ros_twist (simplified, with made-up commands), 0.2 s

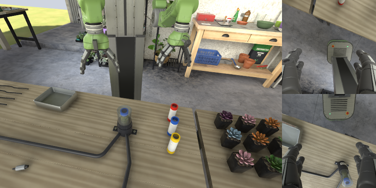R 359 -148 185, 0 0 -100, 0 100 0, 126, tips 18 -74 147, 18 74 147, -18 74 147, -18 -74 147. L 333 200 185, 0 0 -100, 0 -100 0, 126, tips 18 74 147, 18 -74 147, -18 -74 147, -18 74 147. Base. Camera 902 -83 477, -76 17 -63, 18 98 5

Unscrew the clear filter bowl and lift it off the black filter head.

right_twist: {linear: {x: 0.003, y: 0.000, z: -0.002}, angular: {x: 0.00, y: 0.00, z: 0.00}}
right_gripper: {position: 0.126}
right_thumb: {thumb_x: 0.000, thumb_y: 0.000, thumb_z: 0.000}
right_index: {index_x: 0.000, index_y: 0.000, index_z: 0.000}
right_middle: {middle_x: 0.000, middle_y: 0.000, middle_z: 0.000}
right_ring: {ring_x: 0.000, ring_y: 0.000, ring_z: 0.000}
left_twist: {linear: {x: -0.002, y: -0.001, z: -0.002}, angular: {x: 0.00, y: 0.00, z: 0.00}}
left_gripper: {position: 0.126}
left_thumb: {thumb_x: 0.000, thumb_y: 0.000, thumb_z: 0.000}
left_index: {index_x: 0.000, index_y: 0.000, index_z: 0.000}
left_middle: {middle_x: 0.000, middle_y: 0.000, middle_z: 0.000}
left_ring: {ring_x: 0.000, ring_y: 0.000, ring_z: 0.000}
cmd_vel: {linear: {x: 0.000, y: 0.000}, angular: {z: 0.00}}
